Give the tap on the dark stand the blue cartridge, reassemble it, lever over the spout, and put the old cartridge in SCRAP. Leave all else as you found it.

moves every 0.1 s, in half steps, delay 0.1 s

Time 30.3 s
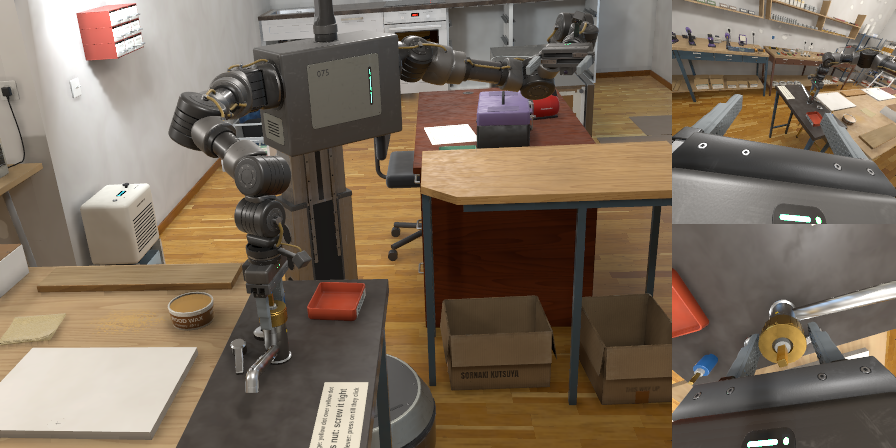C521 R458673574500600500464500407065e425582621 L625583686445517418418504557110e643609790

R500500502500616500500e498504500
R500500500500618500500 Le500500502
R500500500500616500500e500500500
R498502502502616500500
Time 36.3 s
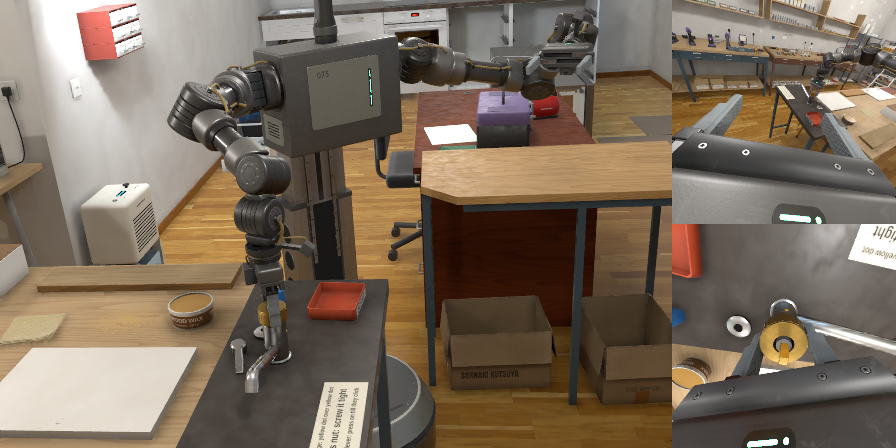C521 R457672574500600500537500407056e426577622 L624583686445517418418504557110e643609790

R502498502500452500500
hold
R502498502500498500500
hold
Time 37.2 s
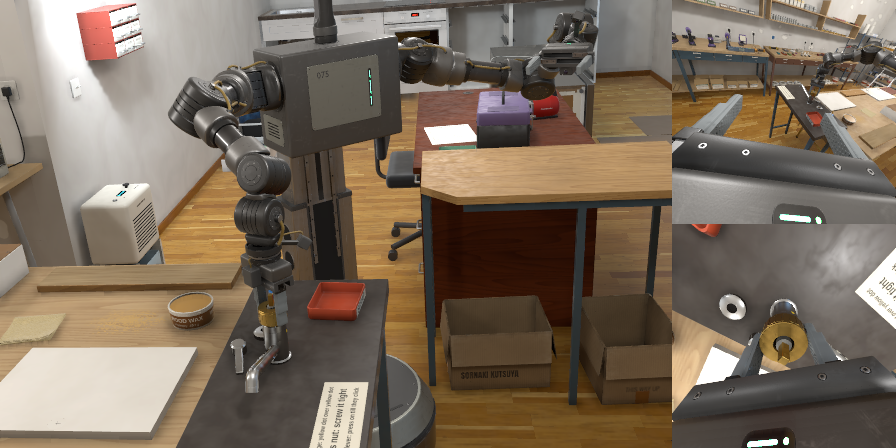C521 R458672574500600500564500423063e427574622 L624583686445517418418504557110e643609790

R500500500500508500500
R498500500500524500500
R498500500500552500500
R498500500500584500500
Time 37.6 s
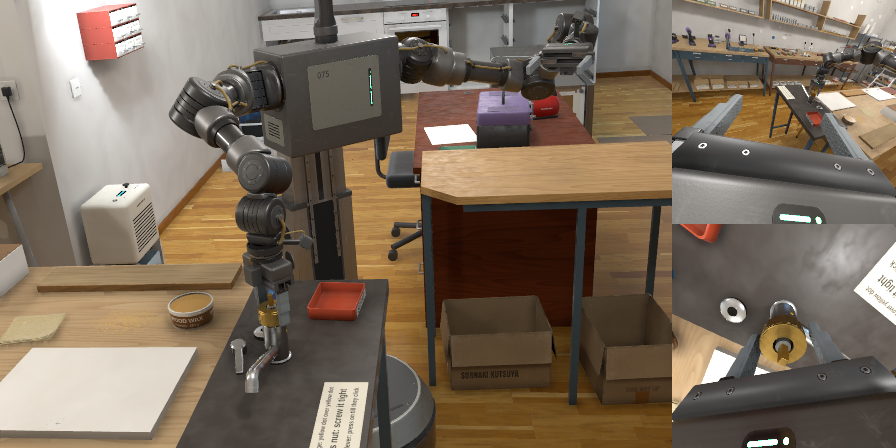C521 R458672575500600500559500419066e427575622 L625583686445517418418504557110e643609790

R500500500500606500500
R500500500500614500500
R500500500500612500500
R500500500500614500500
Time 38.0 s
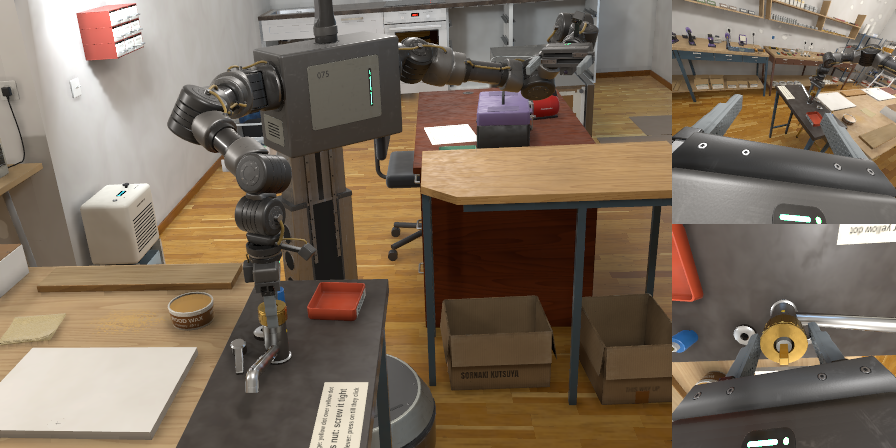C521 R458672575500600500496500400066e426578622 L625583686445517418418504557110e643609790

R500500500500614500500
R500500500500616500500
R500500500500612500500e498512500
R500500500500612500500e500504500
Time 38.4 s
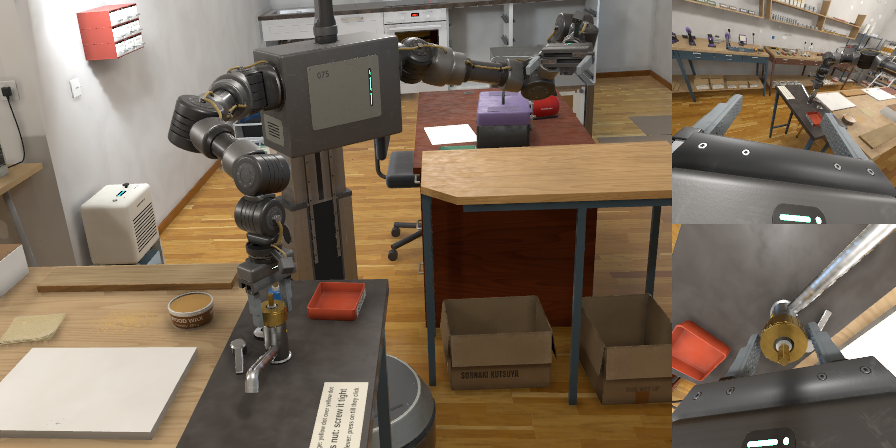C521 R458672574500600500425500434066e424583622 L625583686445517418418504557110e643609790

R500498500500614500500e500498500
R500500502500614500500e500500502
R500500502500614500500e500500502
R500500500500614500500e500500500
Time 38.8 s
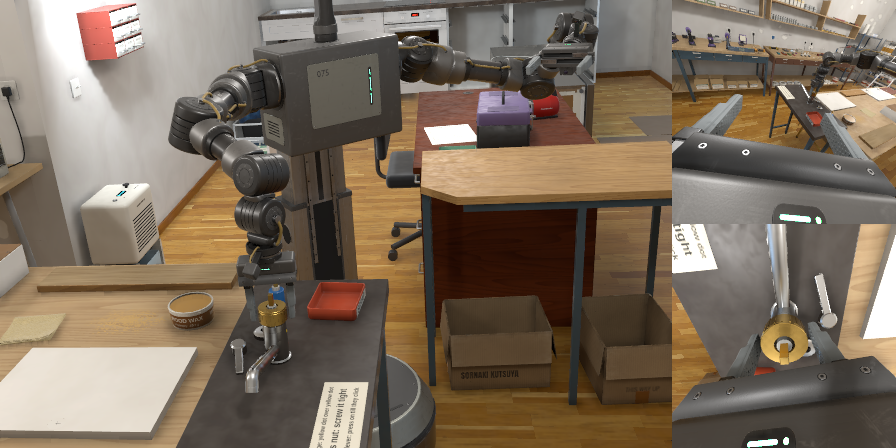C521 R458672575500600500400500508066e424583622 L625583686445517418418504557110e643609790

R500498498500614500500e502500500
R498500500502612500500e502498498
R498502502502614500500
R500498500500616500500e498500500
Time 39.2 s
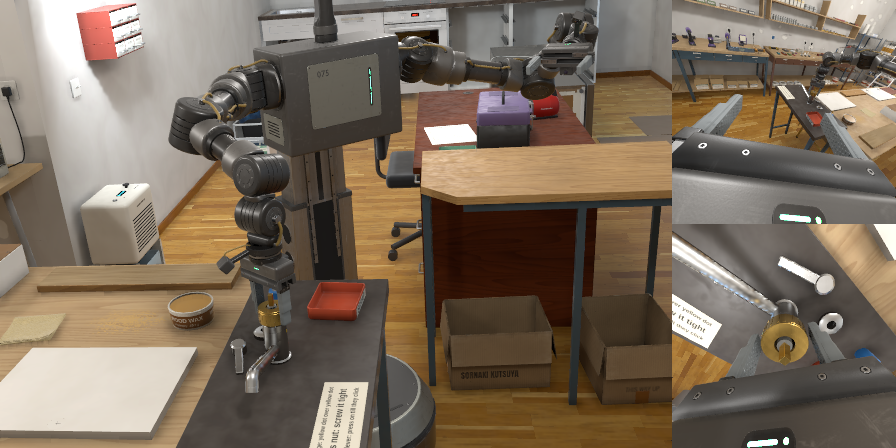C521 R458672575500600500436500577066e424583621 L625583686445517418418504557110e643609790

R500500500500616502500e502496498
R500500500500614500500e500494500
R500500500500614500500e500498500
R500498500500616500500
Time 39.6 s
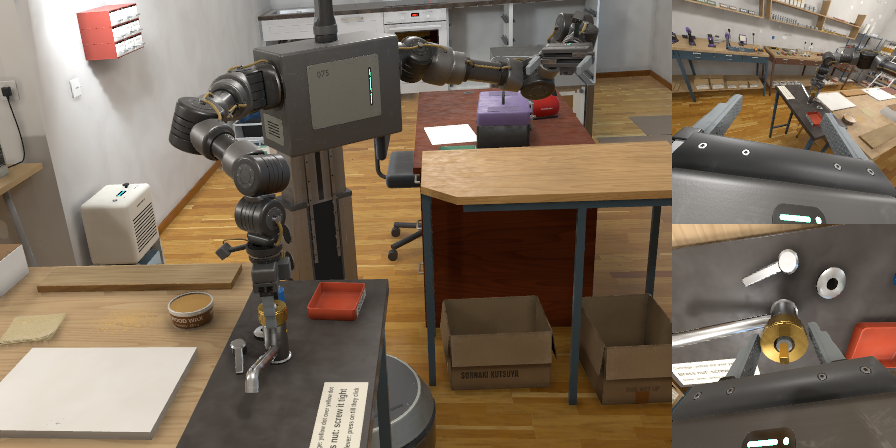C521 R458672574500600500511500599066e424583621 L625583686445517418418504557110e643609790

R500498500500614500500e500498500
R500500500500616500500
R500500500500614500500e502494500
R498504502502614500500
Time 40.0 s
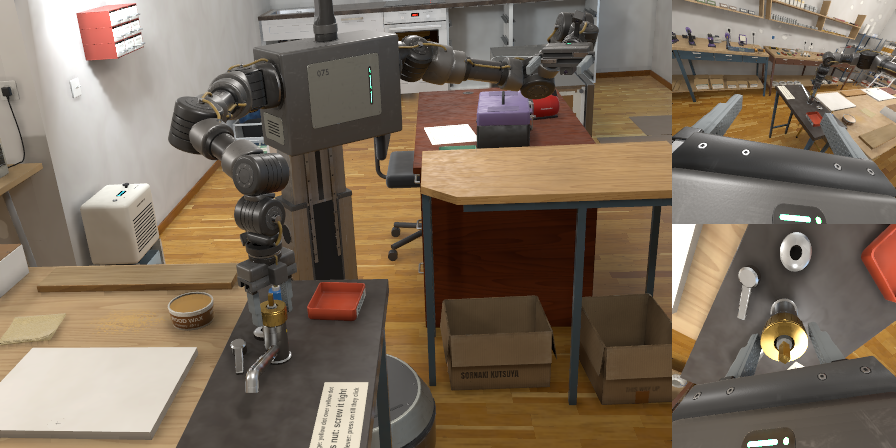C521 R458672574500600500579500561066e424583621 L625583686445517418418504557110e642608791

R500498500500614500500e500496502
R500500502500614500500
R500498500500590500500
R498500500500548500500
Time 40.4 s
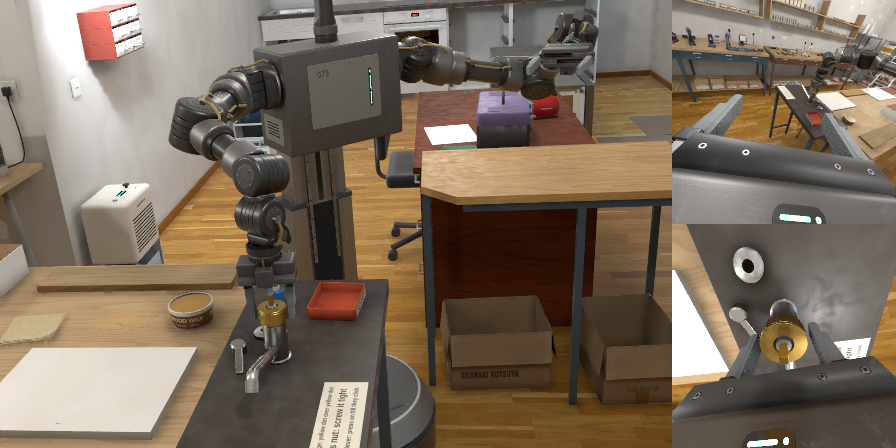C521 R458672575500600500599500486066e424584621 L625583686445517418418504557110e643609790

hold
hold
hold
R500498500500500500460
R500498500500500500460
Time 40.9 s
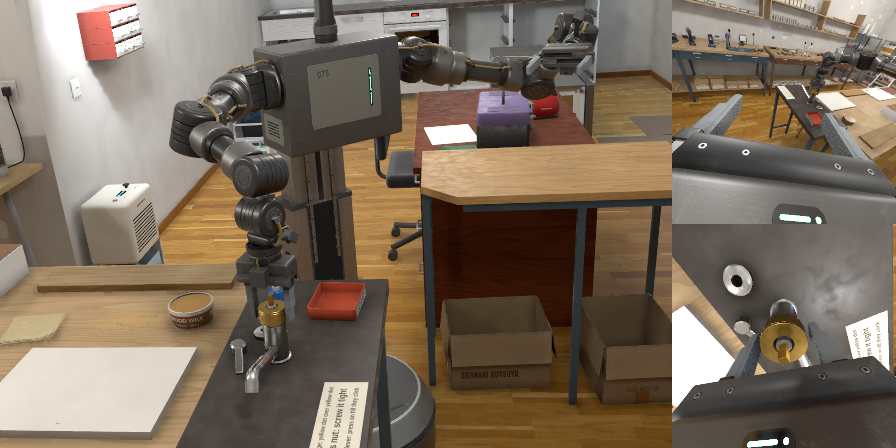C521 R458672574500600500594500465066e424585621 L625583686445517418418504557110e643609790

R500500500500500500460
hold
hold
R500500500500500500460
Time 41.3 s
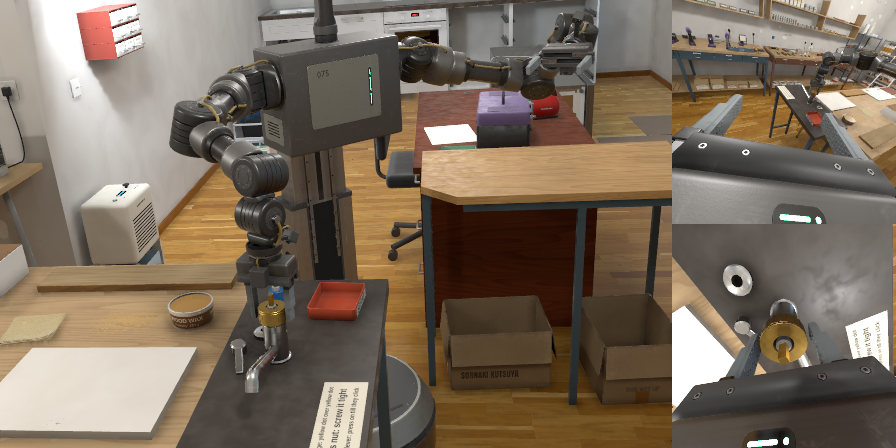C521 R458672574500600500594500465061e424585621 L625583686445517418418504557110e643609790

R500500500500500500490
R500500500500500500490
R500498500500492500490
R502498500500476500500
R502496500500448500500
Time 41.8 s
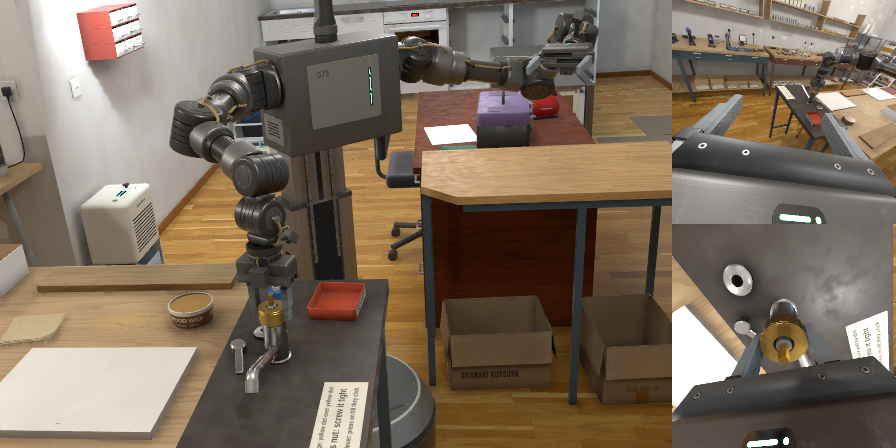C521 R458672574500600500594500467056e424585621 L625583686445517418418504557110e643609790

R502496500500416500500e502480498
R502496500500394500500
R502496500500386500500
R500496500500386500500e504478500
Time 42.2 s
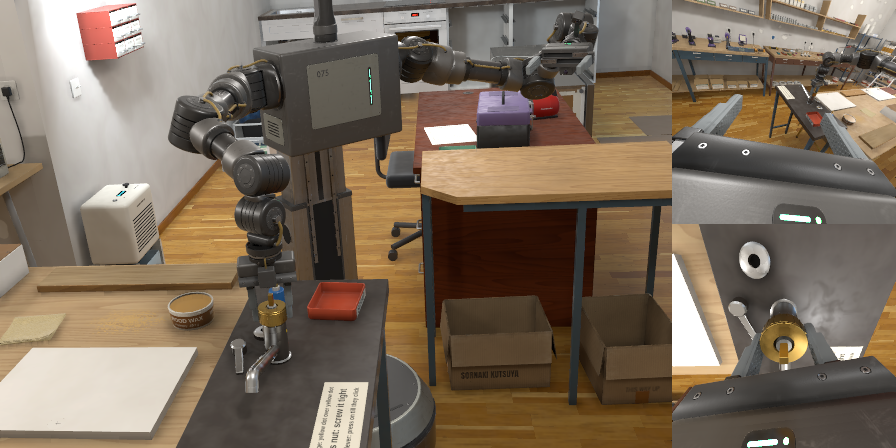C521 R458672574500600500598500518056e425582621 L625583686445517418418504557110e643609790

R500496500500384500500
R500496500500386500500
R500496500500384500500
R500496500500386500500e498498500
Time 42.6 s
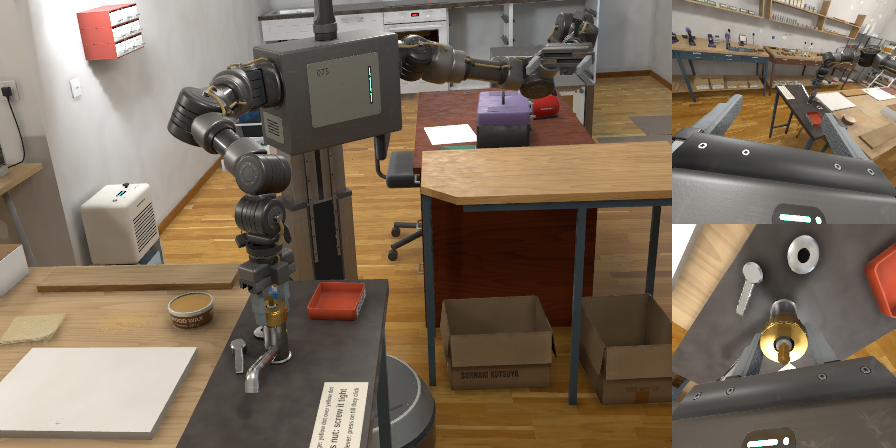C521 R458672575500600500555500583056e426578621 L625583686445517418418504557110e642608791

R500498500500386500500
R500498500500386500500e498504500
R500498500500386500500e498506500
R500498500500386500500
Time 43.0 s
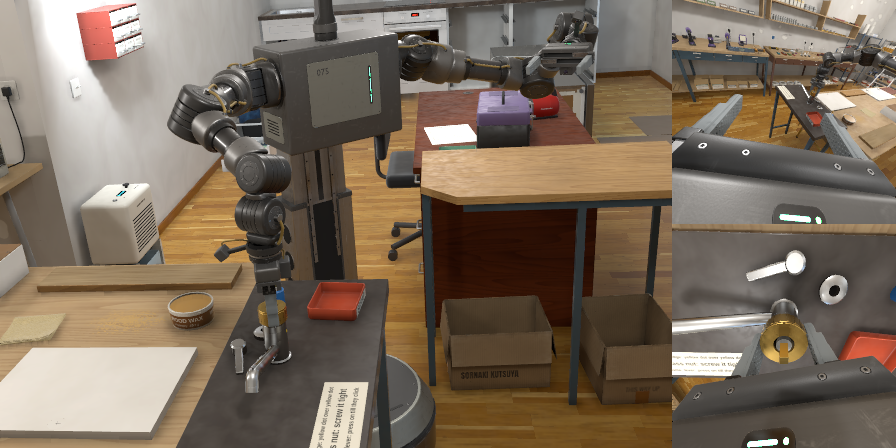C521 R458672575500600500478500598056e426578622 L625583686445517418418504557110e642608791

R500498500500386500500e500498500
R500498500500384500500
R500498500500384500500e502500500
R500498500500384500500e500504500
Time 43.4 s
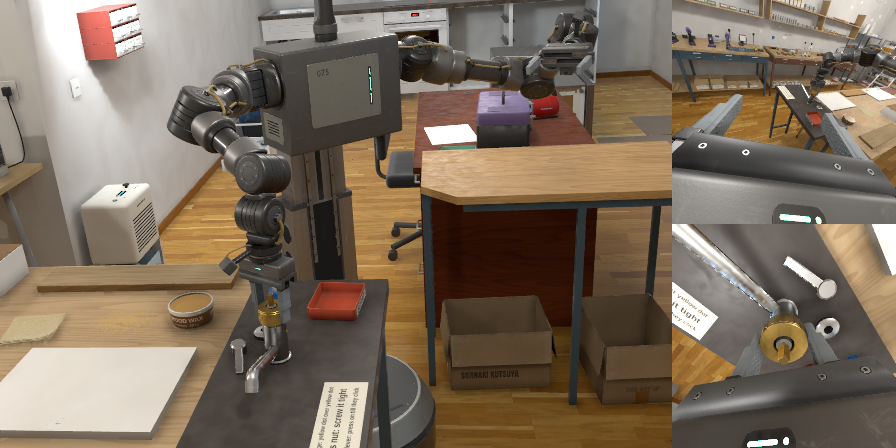C521 R458672575500600500415500552056e426578622 L625583686445517418418504557110e643608791

R500498500500388500500
R502498500500386500500e502500500
R502498500500384500500e502502500
R502498500500386500500
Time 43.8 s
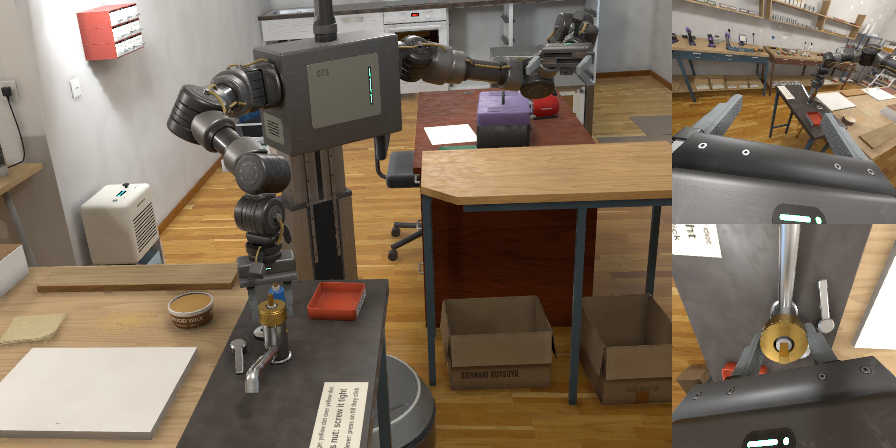C521 R458672575500600500403500474056e426578622 L625583686445517418418504557110e643609790

R502498500500386500500e502498500
R502498500500386500500e502502500
R502498500500386500500
R502498500500384500500e502498500
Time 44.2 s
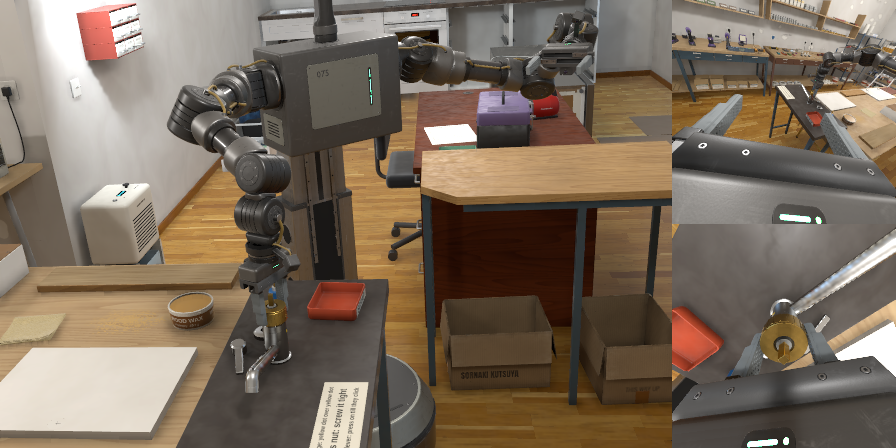C521 R458672575500600500451500413056e426578622 L624583686445517418418504557110e643609790

R502498500500384500500
R502498500500386500500
R502498500500388500500
R502498500500410500500
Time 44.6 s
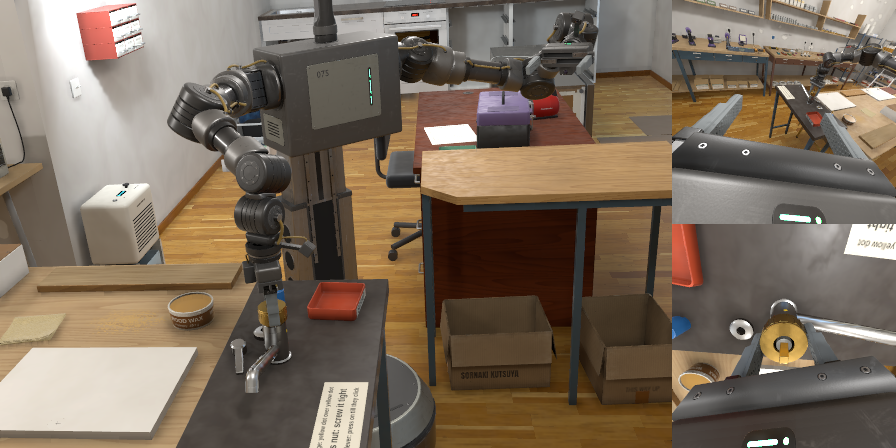C521 R458672575500600500529500404056e426576622 L624583686445517418418504557110e643609790

R502498500500452500500
hold
R502500500500498500500
hold
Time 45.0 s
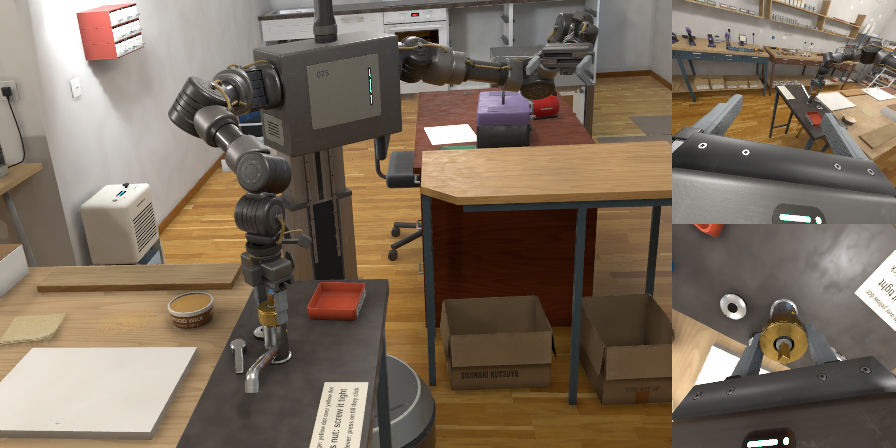C521 R458672575500600500565500424055e427574622 L624583686445517418418504557110e643609790

hold
R502500500500502500510
hold
hold
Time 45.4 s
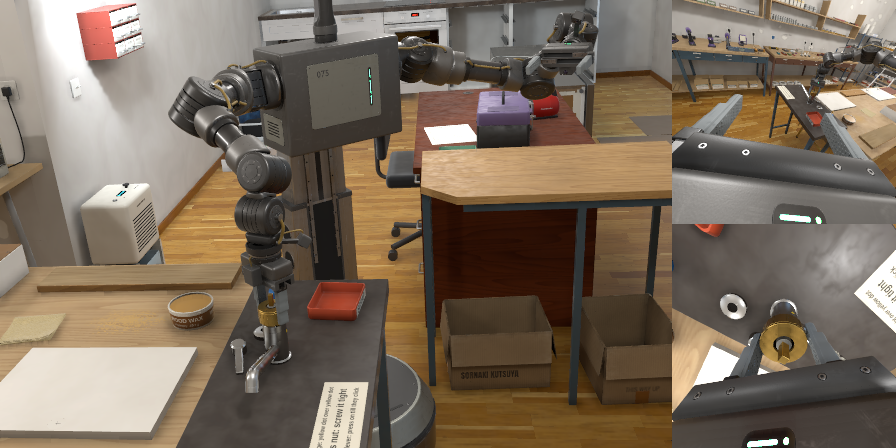C521 R458672574500600500565500424065e428574622 L625583686445517418418504557110e643609790

R498500502
R498500502500508500500
R498498500500524500500
R500498500500552500500
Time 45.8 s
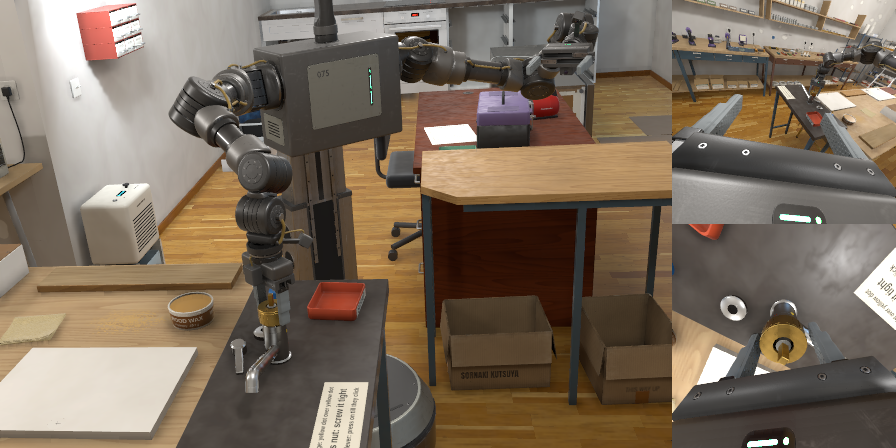C521 R458672575500600500562500422065e427574622 L625583686445517418418504557110e643609790

R500500500500584500500
R500500500500606500500
R500500500500614500500
R498500500500614500500
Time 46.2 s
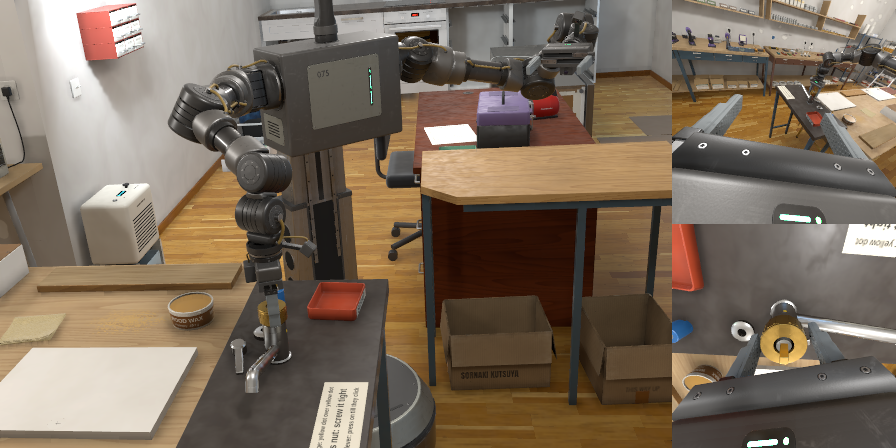C521 R458672575500600500507500400066e426577622 L625583686445517418418504557110e643609790

R498500500500614500500
R500500500500614500500
R500500502500614500500
R500500500500614500500e498504500
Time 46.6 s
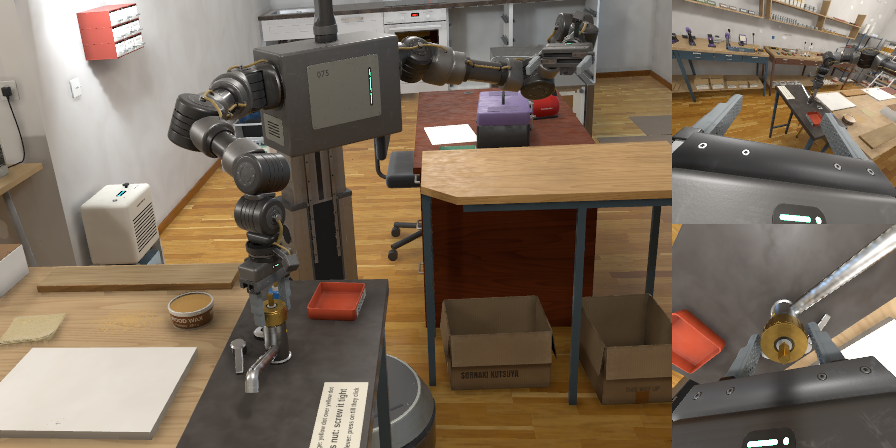C521 R458672574500600500433500426066e425582622 L625583686445517418418504557110e643609790

R500500500500614500500
R500498500500614500500e502500502
R498500502502614500500e500498500
R500500500500614500500
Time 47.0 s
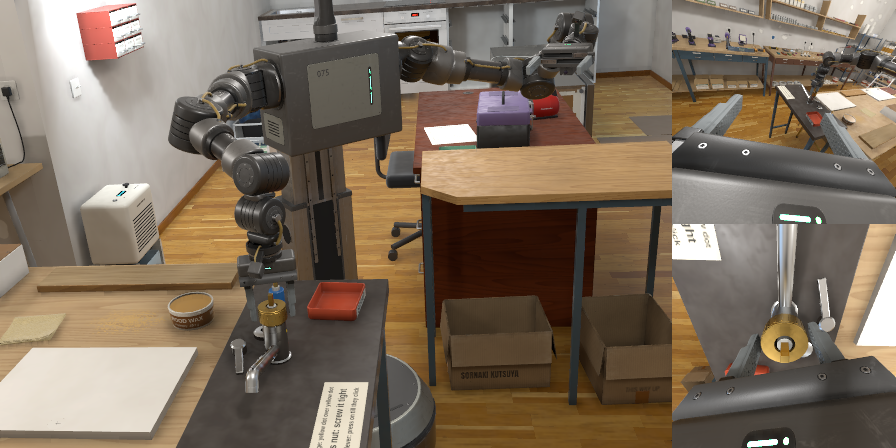C521 R458671575500600500400500497066e424583622 L625583686445517418418504557110e643609790

R500500500500616502500e502500498
R500498498500616500500
R500498500500614500500e502498502
R498502502502614500500e502498500
